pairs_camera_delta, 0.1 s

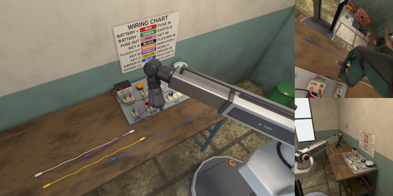R 54 35 815, -8 39 92, 28 89 -35, 0, tips 18 37 104, 20 57 103, 7 33 70, -8 29 64, -17 31 57. Base. Camera 841, -3 -65 -76

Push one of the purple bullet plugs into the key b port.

position x=+30 y=-43 z=-29 rotation rx=-0.1 ry=-2.0 rz=+6.9 thumb thumb_x=+0 thumb_y=+7 thumb_z=-4 index index_x=+1 index_y=-8 index_z=-5 middle middle_x=+0 middle_y=+0 middle_z=+0 ring ring_x=+0 ring_y=+0 ring_z=-1 little little_x=+1 little_y=+1 little_z=+0 | base forward=+0 left=+0 turn_left=+0.0
